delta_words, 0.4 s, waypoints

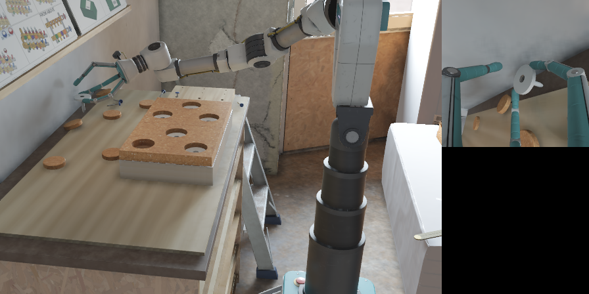R -459 618 1725, -85 34 -39, 31 94 14, 58, tips 0 -34 199, 31 18 200, -32 18 200. Base. Camera 690, 1 43 90, 100 -1 0

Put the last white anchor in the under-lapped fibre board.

R right 2 up 7 near 2 tipaway 0 close 15t500500500i491497498m510498498 B500500500
